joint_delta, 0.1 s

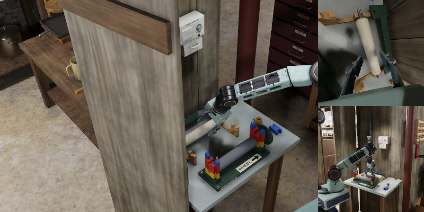R joints 30 59 66 97 -84 49 -31, 661 138 843, 45 7 -89, 88 13 45, 64. Torso joints 270. Base. Camera -433 871 2114, 69 -32 -65, -48 -87 -8

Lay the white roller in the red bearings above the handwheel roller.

R481518477482484490511497 B500500500
